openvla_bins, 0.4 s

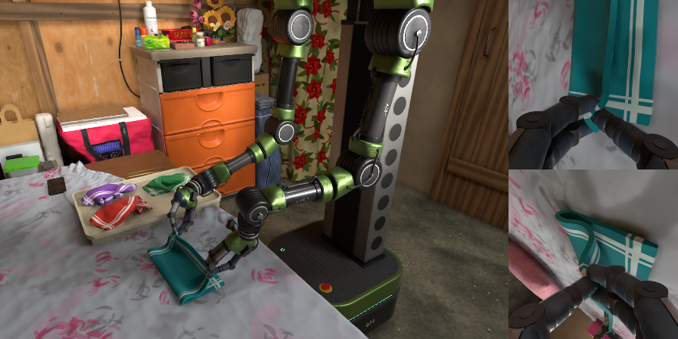R -254 200 1153, -17 87 -47, 62 46 63, 0, tips 0 -5 145, 12 2 147, -12 4 147. L -116 280 977, -69 70 17, 62 46 64, 0, tips 0 5 145, 12 -4 147, -12 -2 147. Base. Camera 1192, 0 -91 -41

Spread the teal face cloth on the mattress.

136 136 139 128 128 127 0 128 128 128 128 128 128 128 128 128 136 138 139 129 129 126 0 128 128 128 128 128 128 128 128 128 128 128 128
